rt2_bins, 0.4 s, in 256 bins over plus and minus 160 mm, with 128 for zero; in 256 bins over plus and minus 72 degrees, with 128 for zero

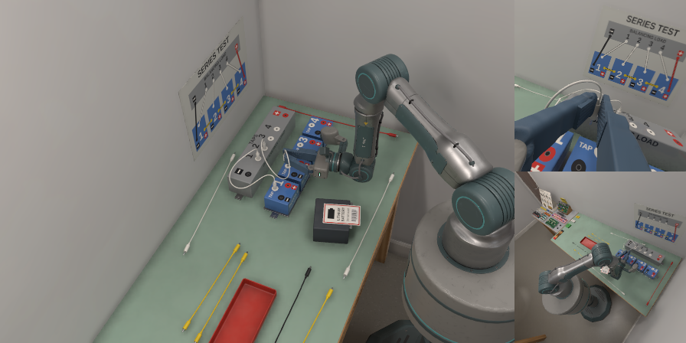R 661 -115 154, 96 29 0, 29 -96 3, 7. Camera -12 893 1447, 41 -52 -75, -83 -56 -7

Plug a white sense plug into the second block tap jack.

0 136 106 99 131 128 122 239
